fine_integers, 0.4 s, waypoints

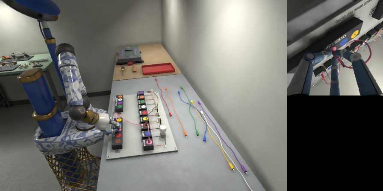R 286 -200 71, 59 33 -74, 57 47 67, 12, tips 0 -19 147, 12 0 144, -11 4 145. Base. Camera 412 -934 702, 4 85 -52, 99 -9 -7
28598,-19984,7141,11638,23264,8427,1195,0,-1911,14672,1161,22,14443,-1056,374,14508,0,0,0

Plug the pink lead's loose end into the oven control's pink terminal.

28674,-19961,6926,11652,23288,8405,2226,0,-1906,14672,2162,623,14344,-2056,974,14408,7,4,2
